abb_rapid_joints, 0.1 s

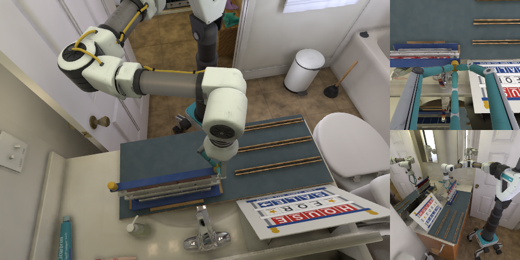R joints 74 72 -71 110 86 -95 9, 511 -436 318, 1 0 -100, 89 46 1, 8, tips 0 -10 199, 9 5 200, -9 5 199. Torso joints 535. Base. Camera 639 -606 945, -38 28 -88, 66 75 -5
MoveAbsJ [74.1,72.3,-71.2,109.5,86.2,-94.8,9.1], vmax, fine, tool0;
g_MoveTo 7.9;
Set_thumb [0.0,-10.5,199.3];
Set_index [8.8,5.0,199.6];
Set_middle [-9.2,5.0,199.0];
Set_torso [535.4];
Set_base [0.0,0.0,0.0];

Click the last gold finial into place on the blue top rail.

MoveAbsJ [72.5,72.2,-71.9,109.2,84.9,-92.9,8.9], vmax, fine, tool0;
g_MoveTo 8.1;
Set_thumb [0.0,-10.7,199.4];
Set_index [8.4,5.5,198.8];
Set_middle [-9.4,5.2,199.1];
